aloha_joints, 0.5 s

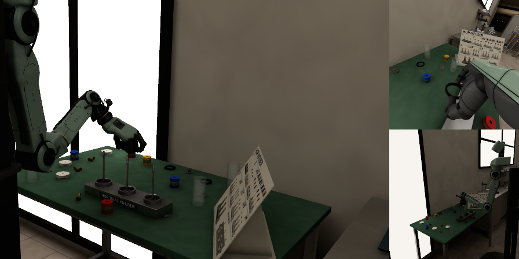R joints 1 6 112 -40 -98 91, 567 -148 184, 38 -6 -92, -14 -99 1, 24, tips 23 26 129, 22 86 130, 8 52 85, -13 49 75. Torso joints 766. Base. Camera -914 -798 660, 94 25 -23, 27 -96 5
[0.024, 0.106, 1.954, -0.702, -1.708, 1.593, 0.21, 0.023, 0.026, 0.129, 0.022, 0.086, 0.130, 0.008, 0.052, 0.085, -0.013, 0.049, 0.075, 0.766, 0.000, 0.000, 0.000]

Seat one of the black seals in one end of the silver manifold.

[-0.178, -0.018, 2.151, -0.680, -1.715, 1.518, 0.19, 0.023, 0.027, 0.129, 0.022, 0.085, 0.130, 0.008, 0.052, 0.085, -0.013, 0.050, 0.075, 0.766, 0.000, 0.000, 0.000]
